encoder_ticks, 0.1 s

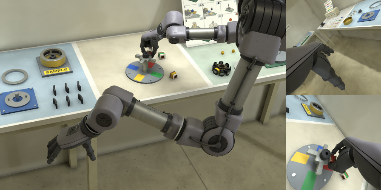R joints -18 19 103 -7 -55 44, 374 -419 83, 0 0 -100, 86 -51 0, 10, tips 14 29 124, 22 64 126, 5 45 63, -12 43 56, -28 40 51. L joints 7 14 103 13 -73 3, 518 345 187, 0 0 -100, -100 0 0, 96, tips 15 12 123, 26 -105 124, 5 -106 125, -16 -106 122, -40 -102 103. Torso joints 658. Base. Camera 248 1218 1131, 7 -78 -62, -99 -13 5
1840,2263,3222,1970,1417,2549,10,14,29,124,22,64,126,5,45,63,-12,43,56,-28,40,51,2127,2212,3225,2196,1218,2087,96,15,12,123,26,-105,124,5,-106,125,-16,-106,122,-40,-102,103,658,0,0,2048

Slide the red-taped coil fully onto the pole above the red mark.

1839,2264,3225,1971,1417,2550,11,14,29,124,22,64,125,5,45,63,-12,42,56,-27,40,51,2127,2212,3225,2196,1218,2087,96,15,12,123,26,-105,124,5,-106,125,-16,-106,122,-40,-102,103,658,0,0,2048
